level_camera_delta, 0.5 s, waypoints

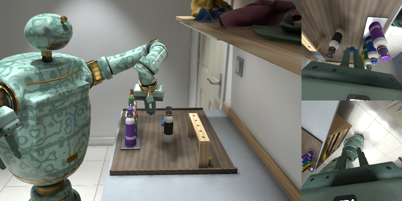R -352 357 603, 17 96 20, -63 26 -73, 32. L -1 402 1057, 7 91 40, -99 1 16, 13. Base. Camera 570, 0 32 95, 100 0 0

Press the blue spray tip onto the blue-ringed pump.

R500500500500499500500 L422465552501441500487 B500500500
